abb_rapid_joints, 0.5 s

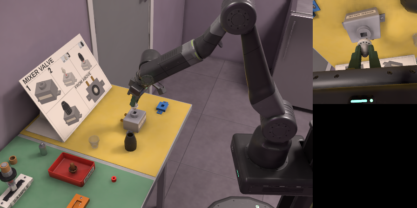R joints 9 35 91 -9 37 24, 586 -172 127, 29 -14 -95, 45 89 0, 15. Torso joints 481. Camera 495 893 965, 0 -78 -62, -100 -2 2
MoveAbsJ [9.2,34.8,90.6,-9.2,36.7,24.1], vmax, fine, tool0;
g_MoveTo 14.7;
Set_torso [481.3];

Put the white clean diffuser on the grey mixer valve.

MoveAbsJ [9.1,35.4,91.1,-9.7,35.8,25.1], vmax, fine, tool0;
g_MoveTo 0.0;
